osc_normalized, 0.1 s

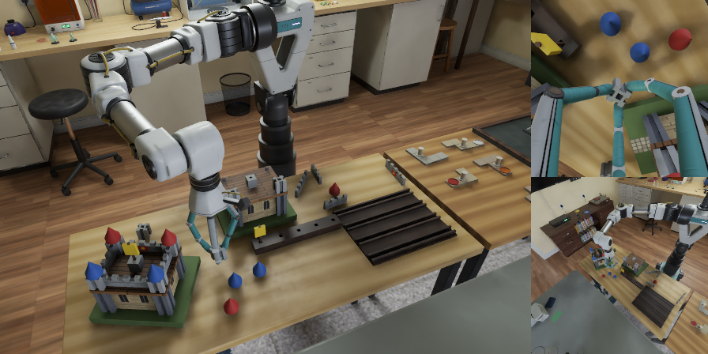R 517 -488 60, 1 0 -100, 15 -99 0, 24, tips 0 -15 198, 17 8 199, -18 9 199. Base. Camera 1082 -665 720, -69 38 -61, 51 86 -4

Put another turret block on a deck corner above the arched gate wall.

[-0.034, 0.018, 0.112, 0.001, -0.002, -0.028, 0.90, 0.000, 0.000, 0.000, 0.000, 0.000, 0.000, 0.000, 0.000, 0.000, 0.000, 0.000, 0.000]
